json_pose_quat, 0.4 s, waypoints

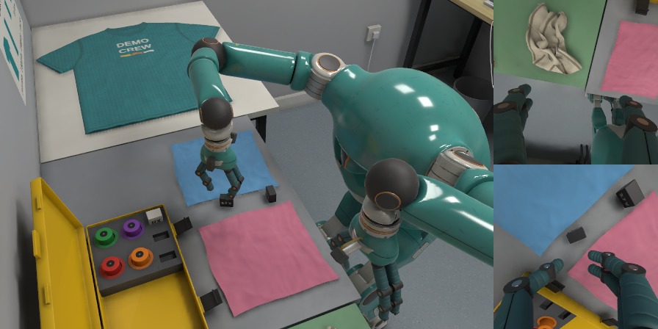R 490 -113 870, 2 2 -100, -62 79 0, 36, tips 0 -27 145, 12 26 146, -12 26 146. L 415 312 1012, 0 0 -100, 0 -100 0, 126, tips 0 75 145, 12 -74 147, -12 -74 147. Base. Camera 790 581 1689, -34 -63 -70, -88 48 0
{"right": {"position": [0.490, -0.113, 0.870], "rotation": [0.013, -0.326, 0.945, 0.005], "gripper": 0.036, "thumb": [0.000, -0.027, 0.145], "index": [0.012, 0.026, 0.146], "middle": [-0.012, 0.026, 0.146]}, "left": {"position": [0.415, 0.312, 1.012], "rotation": [0.000, 1.000, 0.000, 0.000], "gripper": 0.126, "thumb": [0.000, 0.075, 0.145], "index": [0.012, -0.074, 0.147], "middle": [-0.012, -0.074, 0.147]}, "base": [0.000, 0.000, 0.000]}

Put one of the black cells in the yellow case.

{"right": {"position": [0.392, -0.094, 0.871], "rotation": [0.005, -0.536, 0.844, 0.004], "index": [0.012, 0.025, 0.146]}}
